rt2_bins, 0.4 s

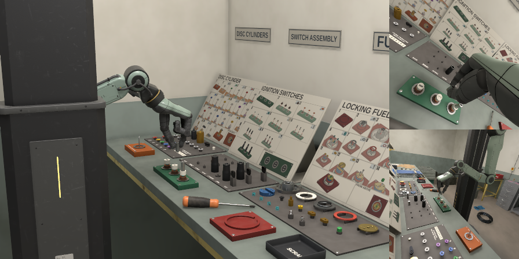R 82 -394 943, 1 -7 -100, 9 -99 7, 0, tips 19 42 148, 22 69 150, 8 54 76, -13 51 67. Base. Camera -1456 63 1347, 92 -31 -22, -32 -95 -1

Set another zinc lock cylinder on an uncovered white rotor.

0 129 133 127 128 128 128 254 128 128 128 128 128 128 128 128 128 128 128 128 128 128 128
